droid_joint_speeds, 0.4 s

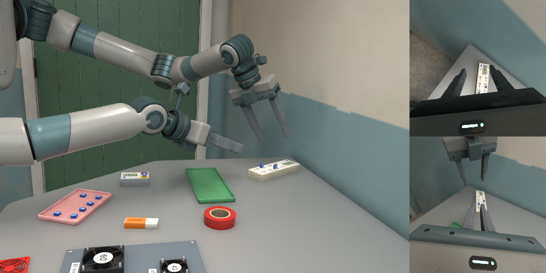R joints 55 -1 -63 69 -128 32 -9, 749 277 86, 45 80 -39, 88 -46 7, 15. L joints 63 37 -49 77 35 -95 -72, 799 434 96, 36 33 -88, 93 -13 33, 70. Torso joints 727. Camera 1075 -509 332, -45 86 -25, 88 47 4

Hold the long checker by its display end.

[-0.13, -0.08, 0.12, -0.02, -0.31, -0.03, 0.22, 0.88, 0.28, -0.42, -0.28, -0.99, -0.09, 0.17, -0.80, 0.45, -0.001]
